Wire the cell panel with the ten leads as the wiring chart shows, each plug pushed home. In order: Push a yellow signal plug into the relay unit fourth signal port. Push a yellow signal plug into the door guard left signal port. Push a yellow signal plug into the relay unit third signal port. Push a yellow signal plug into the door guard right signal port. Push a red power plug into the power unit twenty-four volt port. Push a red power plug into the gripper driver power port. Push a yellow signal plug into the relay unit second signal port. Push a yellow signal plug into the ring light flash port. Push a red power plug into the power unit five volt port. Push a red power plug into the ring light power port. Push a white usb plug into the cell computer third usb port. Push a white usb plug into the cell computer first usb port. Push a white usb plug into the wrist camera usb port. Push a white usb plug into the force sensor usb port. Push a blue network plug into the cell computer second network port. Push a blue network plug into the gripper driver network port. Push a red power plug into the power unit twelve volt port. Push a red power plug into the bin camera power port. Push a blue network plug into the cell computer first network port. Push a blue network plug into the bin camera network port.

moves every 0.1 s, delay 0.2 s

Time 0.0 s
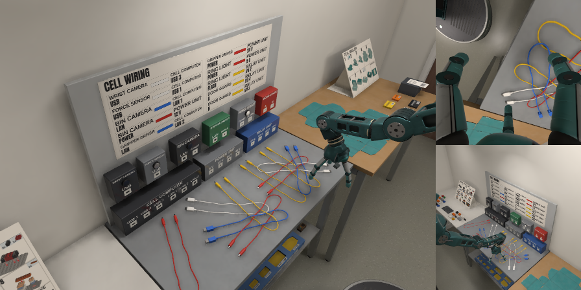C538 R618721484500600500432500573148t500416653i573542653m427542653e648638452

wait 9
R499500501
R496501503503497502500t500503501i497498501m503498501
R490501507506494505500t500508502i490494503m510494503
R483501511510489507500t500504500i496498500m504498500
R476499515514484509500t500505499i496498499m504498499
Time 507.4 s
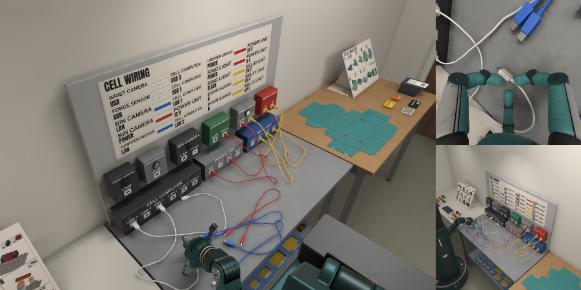C538 R478742399467585542553553434024t500480636i518510637m482510636e519745314

R500503500
hold
hold
Rt500499500i496497500m504498500
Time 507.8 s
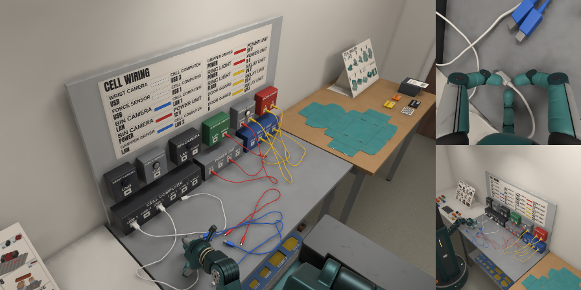C538 R477745400467584542553554434024t500480636i518510637m482510636e519746313

hold
Ri496497500m504498500
Ri496497500m504498501
Ri496497500m504498501
Ri496497500m504498500
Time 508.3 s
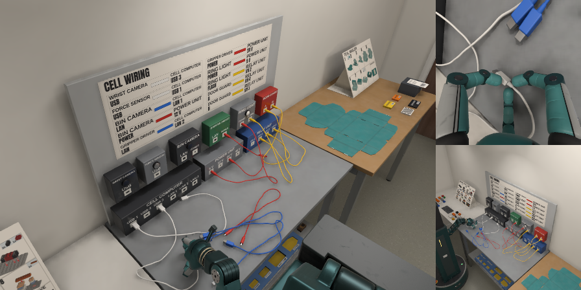C538 R477745400467585542553553434018t500479636i514508637m486508636e519746313

Ri495497500m505497500
Ri498499500m505497500
Rt500501501i499499499m501499499
Rt500505499i494497496m505497496
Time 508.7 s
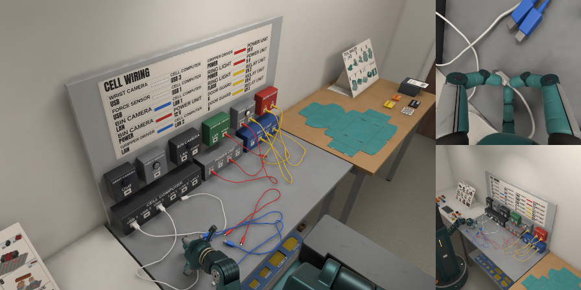C538 R477745400467584542553554434012t500478636i509505637m490506637e519746313

hold
Rm505497496
R500500499t500504499
R500496499
R500491500
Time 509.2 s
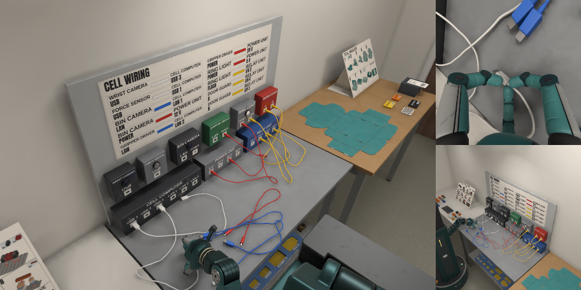C538 R477745400467584542553554434010t500481635i509505637m491505637e519746313

R500485501t500503499i493496495m506496495
R500483500t500503499i492496495m507496495
R500483500t500503499i492495494m508495494
R500487500t500503499i491495494m509495494
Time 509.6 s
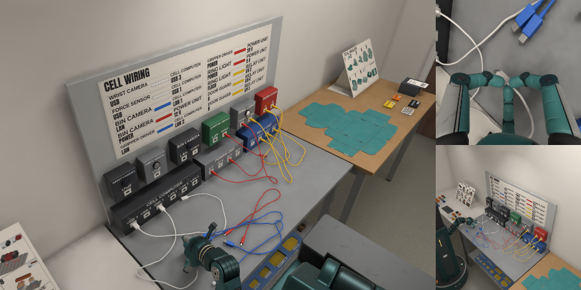C538 R477741400467585542553553434008t500484635i509505637m491505637e519745315

Rt500503499i490494493m510494493
Rt500503498i489494492m511494492
Rt500504498i488493491m512493491
Ri487493490
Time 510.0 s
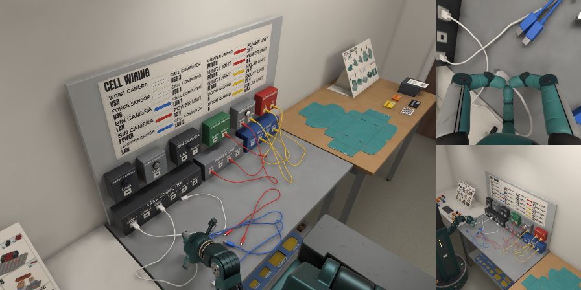C538 R477736400467585542553553434006t500486634i509505638m491505638e518743319

R497497501501500499500t500504499m513492490
R493492503503499496500i486492489m514492489
R487486507507498491500t500504499i485491488m515491488
R479480511512498486500
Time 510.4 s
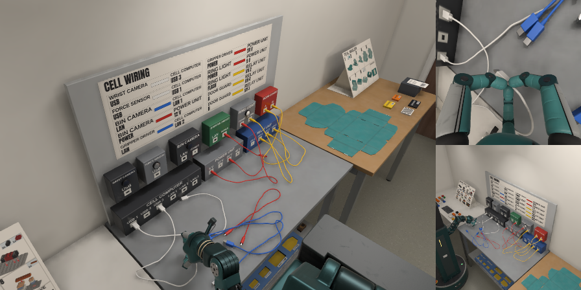C538 R477735400468585543554553435003t500490632i508505638m491505638e518743319

R473476513517497481500t500502500i484491487m515491488
R471475514522495476500m516491487
R471476514524495474500t500503499i482490485m517490485
R471479514525495474500t500504498i481489483m519489483
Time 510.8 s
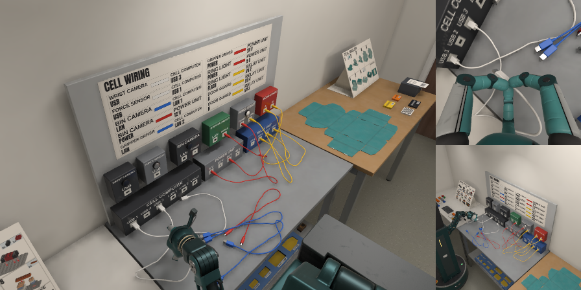C538 R467726406485579559569551449001t500492631i508505639m492505638e509739323

R471481514525495474500t500505498i480488483m520489483
R472482515525496474500i479488482m520488482
R472481516526496475500t500505497i479488480m521488481
R471481516526495475500t500506497i478487480
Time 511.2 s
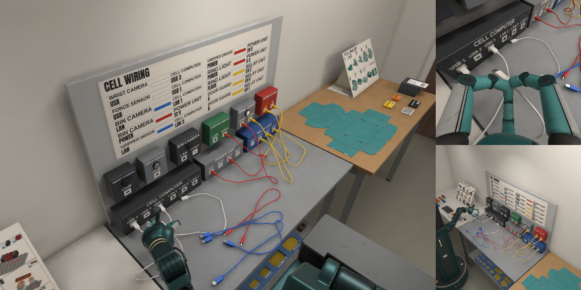C538 R455717413507553585589535471001t500493632i508505639m492505639e498737320

R469481518525495476500m522488480
R467480521523496478500
R468484522518497484500
R474491520509498492500t500506496
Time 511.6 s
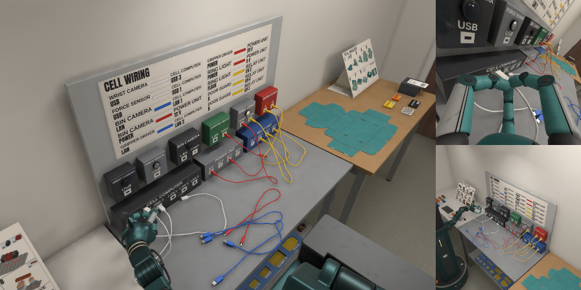C538 R442707420513513598599508486000t500493632i508504640m492505639e492734319

R482497516503498497500
R488500512
R494501508i479488481m521488481
Rt500503498i482490485m518490485
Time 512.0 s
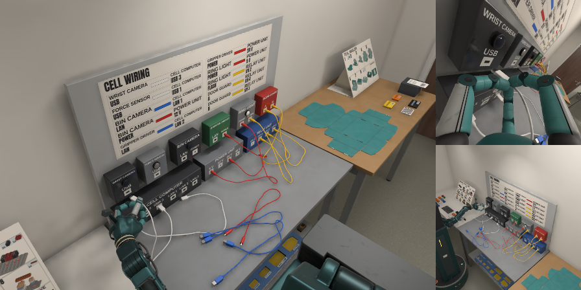C538 R431703428512498599599498488000t500493633i508504640m492505640e486728324

R500500501
R500500500
hold
hold
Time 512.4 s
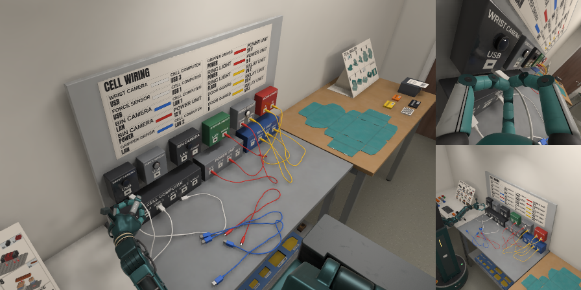C538 R430703429511498599599498489000t500493633i508504640m492505640e485726325

R499500501500503501500
R498500501500506501500
R496501502499509501500
R495501503499511501500
R495500503500510501500
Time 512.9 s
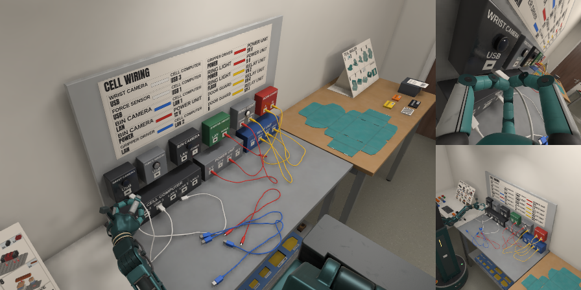C538 R430703430515498599599499485000t500493633i508504640m492505640e483724326

R496500502500507501500
R496499503
R496499504
R496500504
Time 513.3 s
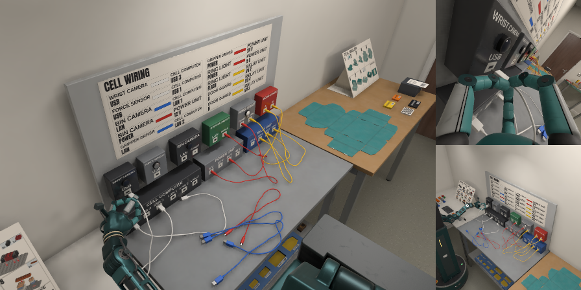C538 R428704431529499596596500471000t500493633i508504640m492505640e476717327

R497500503500499500500
R497500503500497500500t500504498i481489484m519489484
R497500503500496500500t500505497i479488482m520488482
R497501503500495500500t500506496i478487480m522487480
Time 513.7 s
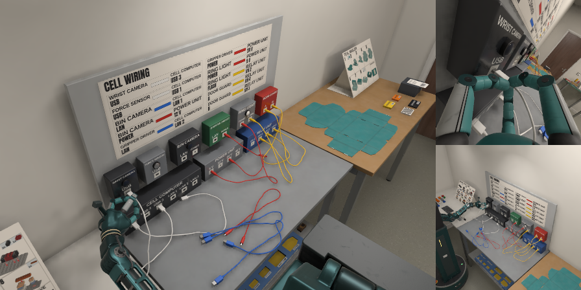C538 R427703432529499596596500471000t500493633i508505640m492505640e475714328

R497501503500495500500t500507495i477487478m523487478
R496500503500495500500m523487479
R495500503500494500500
R495501504500494500500
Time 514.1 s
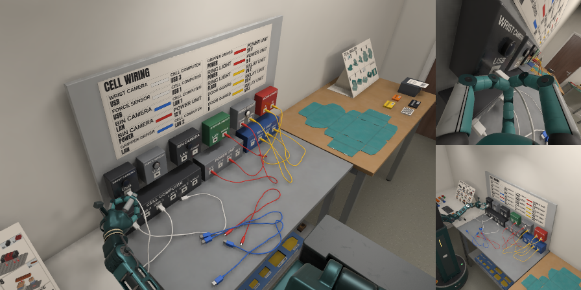C538 R426703433524499597597500476000t500493633i508505640m492505640e477716329

R496500503500495500500
R495500503500495500500
R495500503500495500500
R495501503500495500500
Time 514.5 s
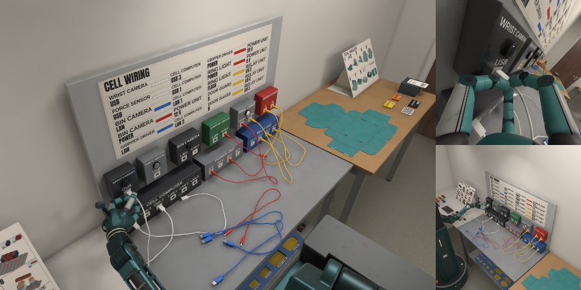C538 R426703434517500599599500483000t500493633i508505640m492505640e479718329

R494501504500495500500
hold
hold
hold
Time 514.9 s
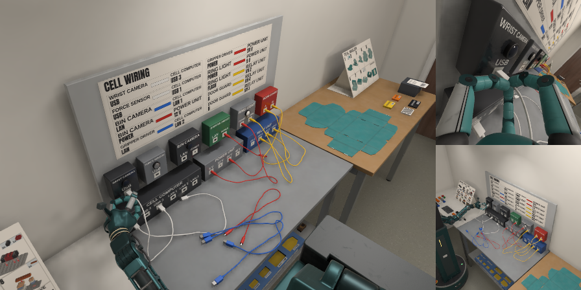C538 R426703434511500599599500489000t500493633i508505640m492505640e481720329

R498500502t500506496i479488481m521488481
R501500499t500502499i487492488m513492488
R502500499t500493503i501501495m499500495
R503500497t500487504i509505496m491505496
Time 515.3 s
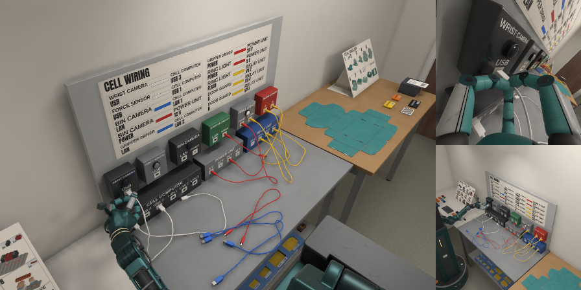C538 R426703434510500600600500490000t500493633i508505640m492505640e481720329

R503499493i510506496m490506496
R502498489t500490502i509505499m491505499
R504495487t500497500i504502500m496502500
R510491486m500500501
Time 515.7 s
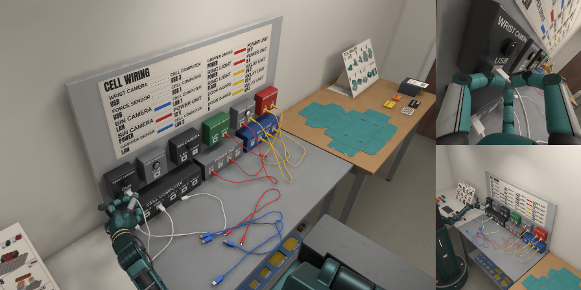C538 R426703432509500600600500491016t500483637i514508636m486508636e483722328

R519487481i499500501
R526486475t500501500
R530490470
R531495469
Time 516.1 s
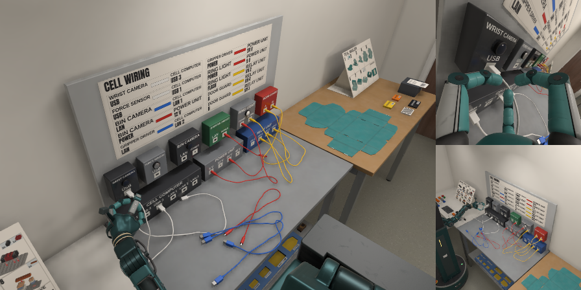C538 R431700426509500600600500491024t500479637i518510636m483510636e485728324

R529498472
R524499476
R517500483
R510500490
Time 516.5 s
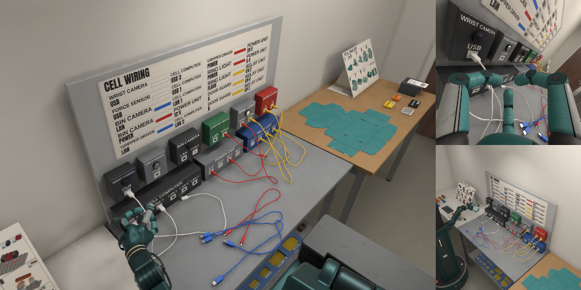C538 R444697413509500600600500491023t500480637i517510637m483510636e493737316

R505501496
R501500499
hold
hold
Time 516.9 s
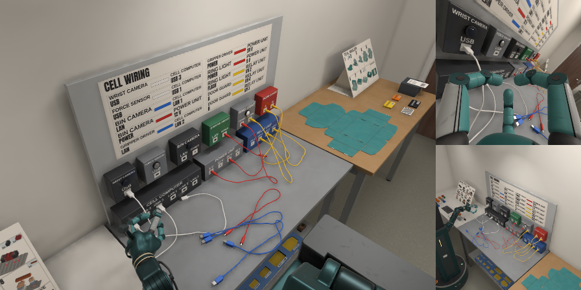C538 R449697408509500600600500491023t500480637i517510637m483510636e497740313

hold
B494500500
B484500499
B472500497
B461500496
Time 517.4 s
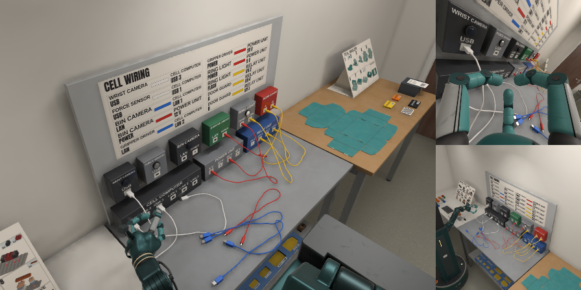C538 R449697408509500600600500491023t500480637i517510637m483510636e497740313

B452500495
B445500494
B440500494
B436501494
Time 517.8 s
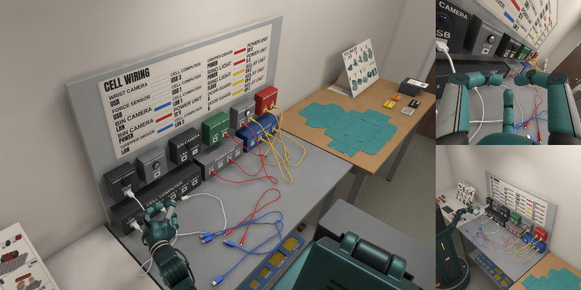C538 R461697420510500599599500490023t500480637i517510637m483510636e508740325

B435501494
B435500496
B438500497
B443500495
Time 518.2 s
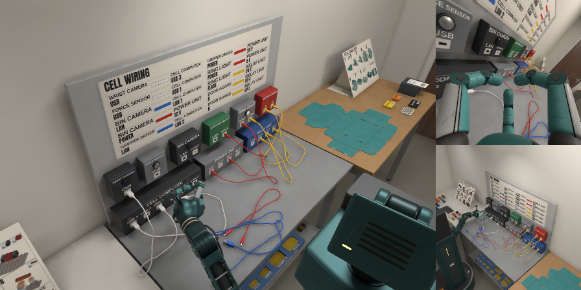C538 R483697442512500599599500488023t500480637i517510637m483510636e528740346

B451500496
B460500497
B469500497
B480500498
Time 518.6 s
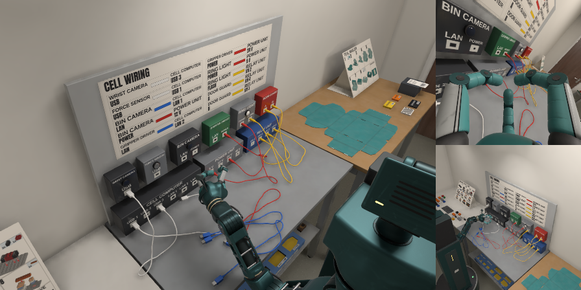C538 R502697461513500599599500487023t500480637i517510637m483510636e546740364

B491500499
hold
hold
hold
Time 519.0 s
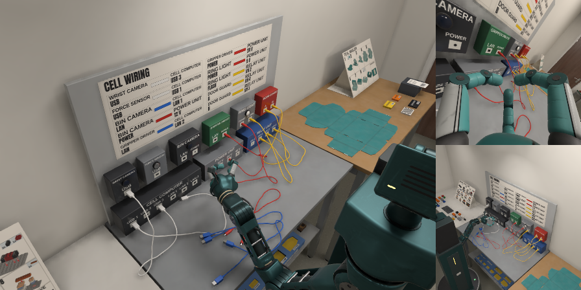C538 R510697468514500599599500486023t500480637i517510637m483510636e553740371

hold
hold
hold
hold
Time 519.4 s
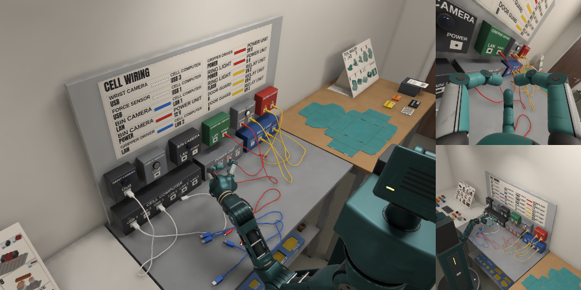C538 R509697468514500599599500486023t500480637i517510637m483510636e552740371

R499504499495501501500t500496500i503502500m496502500
R498508498489503503500t500497500i502501500m497501500
R497511498481506505500t500492500i507504500m493504500
R496514498473508507500t500498500i502501500m498501500
